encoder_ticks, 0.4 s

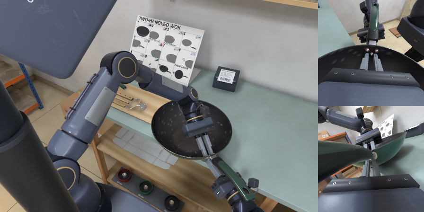R joints 72 71 40 120 63 40 18, 424 -129 55, 54 84 7, 81 -50 -29, 7. L joints -11 65 7 73 29 70 57, 447 -103 67, -50 -67 -55, -80 60 0, 14. Torso joints 527. Base. Camera -70 -199 746, 64 38 -67, 51 -86 0
2864,2861,2509,3415,2764,2503,2252,7,1924,2787,2128,2881,2380,2846,2697,14,527,0,0,2048

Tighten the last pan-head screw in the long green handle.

2863,2861,2510,3415,2765,2502,2252,4,1887,2816,2072,2822,2404,2936,2936,8,527,0,0,2048
